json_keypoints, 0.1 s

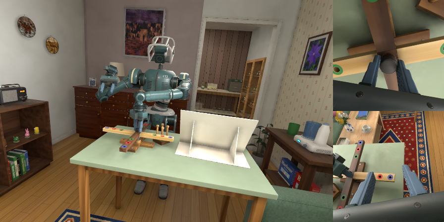R 463 -266 1092, 74 19 -64, 25 -97 0, 52. L 533 -18 883, 0 0 -100, 44 90 0, 31. Base. Camera 1491 283 1264, -96 -13 -24, -16 98 9
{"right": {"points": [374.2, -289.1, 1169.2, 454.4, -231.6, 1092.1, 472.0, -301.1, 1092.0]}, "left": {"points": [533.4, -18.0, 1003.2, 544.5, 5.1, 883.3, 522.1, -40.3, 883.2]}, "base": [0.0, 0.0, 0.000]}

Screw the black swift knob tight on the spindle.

{"right": {"points": [374.1, -289.1, 1169.2, 456.8, -241.3, 1092.1, 469.6, -291.4, 1092.1]}, "left": {"points": [533.4, -18.0, 1006.2, 547.2, 9.9, 886.3, 519.5, -45.1, 886.2]}, "base": [-0.1, 0.2, 0.000]}
